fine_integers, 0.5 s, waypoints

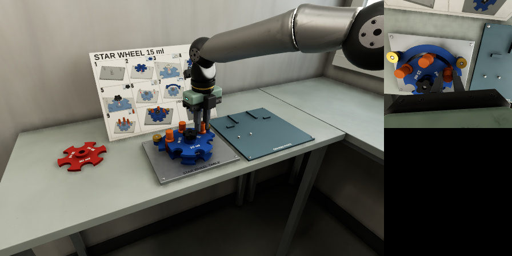R 726 -64 69, 0 0 -100, -21 -98 0, 21. Base. Camera 336 399 422, 58 -63 -51, -73 -68 0
72556,-6400,6868,-31236,3301,-10,2094,0,0,0

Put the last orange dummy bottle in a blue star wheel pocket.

72511,-6385,6624,-31242,3295,-17,3294,-11,6,3
